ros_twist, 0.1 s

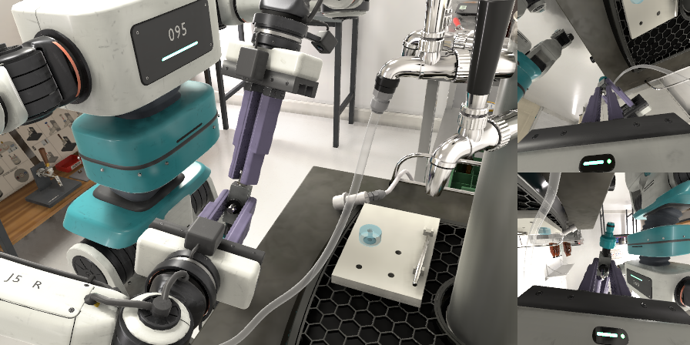R 364 -193 1053, -27 95 -18, -95 -22 23, 26. L 367 -170 1092, -10 -45 -89, 96 -28 3, 13. Base. Camera 652 -597 1417, -44 72 -54, 87 48 -7

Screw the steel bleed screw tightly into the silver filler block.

right_twist: {linear: {x: 0.000, y: 0.000, z: 0.000}, angular: {x: 0.00, y: 0.00, z: 0.00}}
right_gripper: {position: 0.000}
left_twist: {linear: {x: -0.006, y: 0.001, z: 0.000}, angular: {x: 0.00, y: 0.00, z: -0.17}}
left_gripper: {position: 0.000}
cmd_vel: {linear: {x: 0.000, y: 0.000}, angular: {z: 0.00}}
